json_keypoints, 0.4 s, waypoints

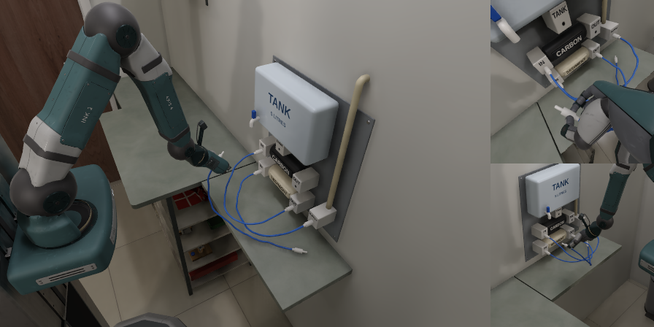R 482 266 1063, 20 79 -58, 65 -55 -53, 2, tips 19 34 106, 19 57 108, 7 45 62. Camera 287 -561 1775, 26 71 -65, 94 -34 0
{"arm": {"points": [458.0, 171.3, 1131.9, 475.2, 272.3, 1068.3, 489.4, 260.2, 1056.8], "thumb": [18.8, 34.2, 106.3], "index": [18.6, 56.9, 107.9], "middle": [6.9, 45.3, 62.4]}}

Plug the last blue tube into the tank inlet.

{"arm": {"points": [528.5, 112.9, 1179.7, 572.4, 207.3, 1119.1, 578.8, 193.7, 1106.0], "thumb": [21.1, 55.6, 92.6], "index": [23.0, 36.7, 93.7], "middle": [6.9, 45.1, 61.7]}}
